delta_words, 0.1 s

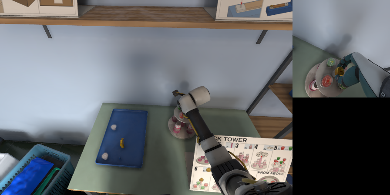R 240 606 548, -1 100 1, 26 0 96, 24, tips 17 28 124, 25 67 126, 6 68 125, -10 43 56, -22 42 51. Base. Head -20 43. Camera 801, 0 69 72, 100 0 0

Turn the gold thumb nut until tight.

R near 1 tipnear 1 cw 28 tipright 1 close 15t501513497i498490498m501492498r500500500l500500500 B500500500
